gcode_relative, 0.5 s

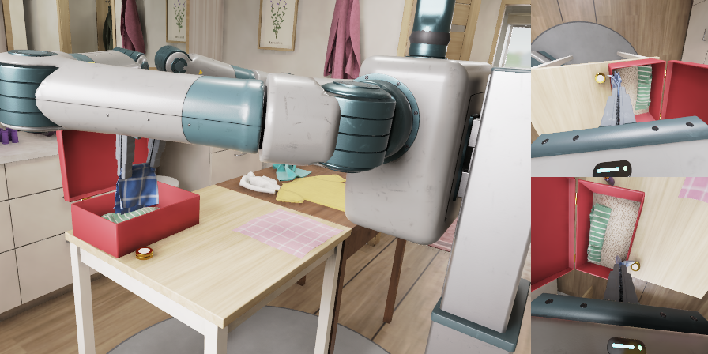R 674 90 233, 19 9 -98, -98 -9 -20, 3. L 667 183 225, 21 -9 -97, 98 9 20, 3. Base. Camera -161 769 534, 55 -78 -30, -80 -59 7

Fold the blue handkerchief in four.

T1 G91 G1 X58.0 Y-1.0 Z-17.3 A0.5 B-4.7 C-2.2 S0.0
T2 G91 G1 X62.3 Y-2.4 Z-16.8 A0.7 B-4.4 C-2.6 S0.0
